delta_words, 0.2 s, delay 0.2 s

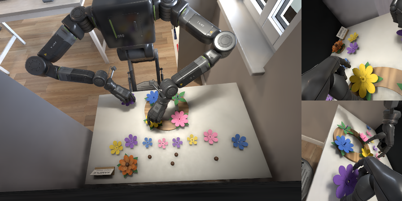R -244 809 473, 0 100 0, 93 0 -36, 53, tips 15 0 125, 14 92 125, 7 43 69, -10 41 61, -22 41 55. L -67 794 332, 0 100 0, 69 0 73, 61, tips 15 5 124, 15 -99 125, 6 -43 74, -10 -40 66, -21 -39 60. Base. Camera 868, -10 87 49, 99 12 0

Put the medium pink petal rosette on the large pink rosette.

R right 79 up 32 away 4 cw 7 close 15t500504500i500496500m500500500r500500500l500500500 L right 85 up 10 near 29 ccw 18 open 1t500500500i500499500m500500500r500500499l500500500 B500500500
